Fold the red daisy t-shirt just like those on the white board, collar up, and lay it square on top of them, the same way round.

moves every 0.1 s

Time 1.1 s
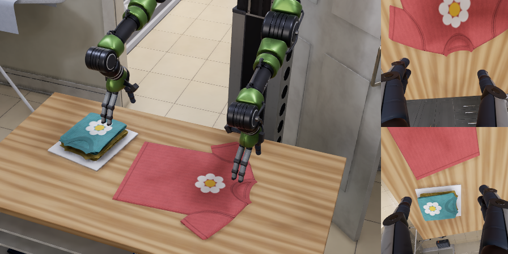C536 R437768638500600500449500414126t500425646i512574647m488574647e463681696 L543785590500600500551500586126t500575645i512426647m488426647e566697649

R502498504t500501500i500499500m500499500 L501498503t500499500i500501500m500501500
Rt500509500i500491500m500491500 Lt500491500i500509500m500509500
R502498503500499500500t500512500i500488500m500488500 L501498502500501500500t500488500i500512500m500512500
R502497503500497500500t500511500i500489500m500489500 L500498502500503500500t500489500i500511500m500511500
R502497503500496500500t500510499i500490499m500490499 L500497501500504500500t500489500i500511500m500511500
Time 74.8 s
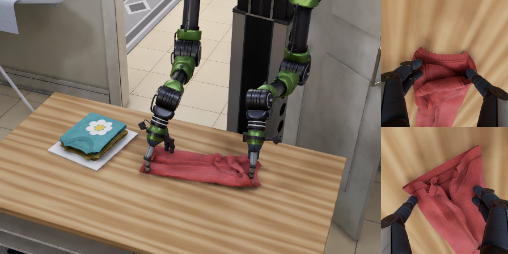C536 R469820639501600506556494583108t500437646i512562646m488562647e493765735 L551816624500600501487501401085t500552646i512449647m488449647e595772716

R501506502496500501500 L501521500
R500506502495500501500 L501516501499500500500
R500505502495500501500 L500511501
R500503502 L500506501
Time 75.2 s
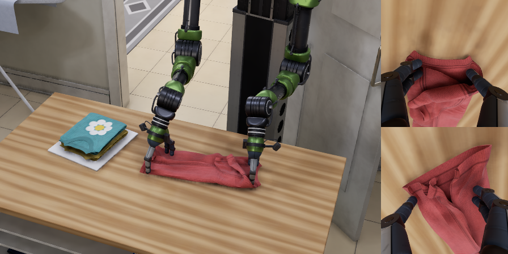C536 R469822639500600501556499583108t500437646i512562646m488562647e493766738 L551822624500600500487500401085t500552646i512449647m488449647e596772717

hold
hold
hold
hold
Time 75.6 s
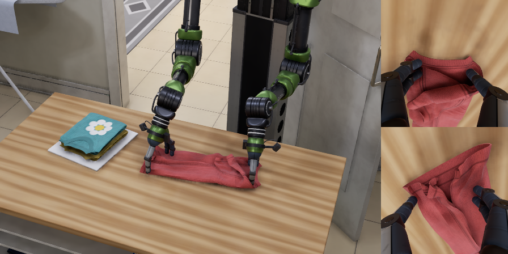C536 R469822639500600500556500583108t500437646i512562646m488563647e493766738 L551822624500600500487500401086t500552646i512449647m488449646e596772717

Ri500500501
Rm500499500
Lm500501501
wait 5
Lm500501501
hold
hold
Ri500500499
Rm500499501
hold
Rm500498501
hold
hold
Ri500500501
Rm500498500
hold
hold
Lm500502501
hold
Lm500502500
hold
L501502501
L502502501
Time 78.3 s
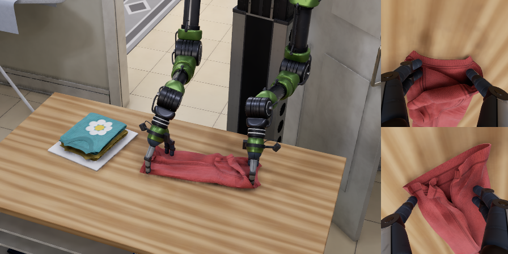C536 R469822639500600500556500583108t500437646i512562647m488562646e493766738 L551822624500600501487501401085t500552646i512449647m488449646e595772717

L504502500499502500500
L506502500499503500500
L508502499499504500500
L509502499499504500500
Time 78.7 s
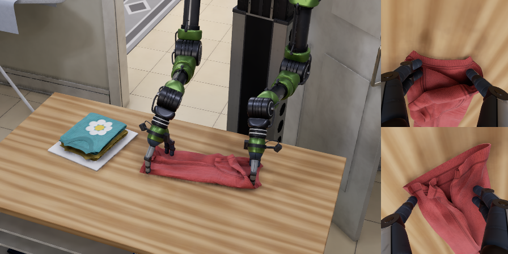C536 R469822639500600500556500583108t500437646i512562647m488562646e493766738 L553822624499600501484500401085t500552646i512449647m488449646e596772717

L509502499499505499500
L509502499499505499500m500501501
L509502499499505499500
L509502499499505500500
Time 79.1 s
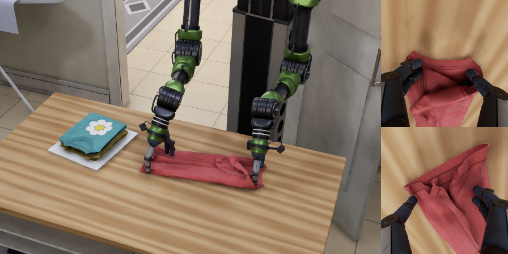C536 R469822639500600500556500583108t500437646i512562647m488562646e493766738 L555822623500600501479501402085t500552646i512449647m488449646e596772718

L509502499499505500500
L508502499499505500500
L507502499
Ri500501500 L506502500
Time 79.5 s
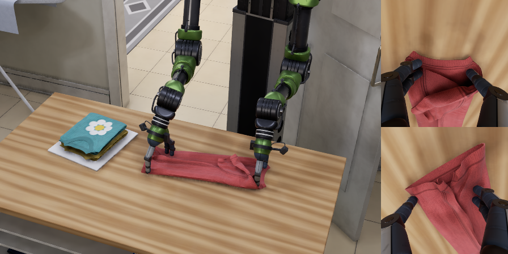C536 R469822639501600500556500583108t500437646i512562647m488562646e493766738 L557822622499600501475501403085t500552646i512449647m488449646e596772718

Rm500498501
hold
Rm500498501
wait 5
Ri500500499
hold
hold
hold
hold
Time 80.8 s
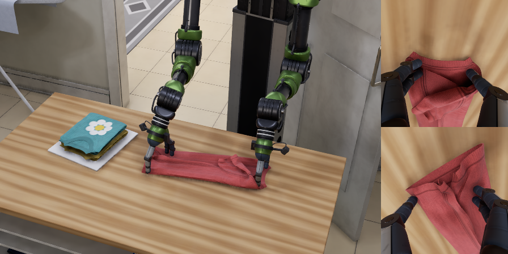C536 R469822639501600500556500583108t500437646i512562646m488562647e493766738 L558822622499600501474501403085t500552646i512449647m488449647e596772719

R500499502m500497500 L501499501
R500496502i500500501 L501494501m500500501
R500491502 L500485501m500500501
R501485501 L497477502499499500500
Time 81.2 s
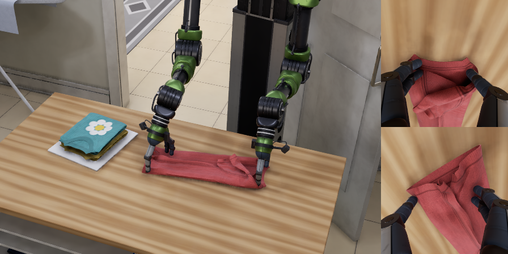C536 R469821639500600500556500583107t500437646i512562647m488560647e493766739 L558820622500600500474500403085t500552646i512449647m488449647e596772719

R502481501m500501500 L492472504
R503480502m500502500 L486473505499498500500m500500499
R508482503 L479476507500498500500
R513484503 L474480508500497500500
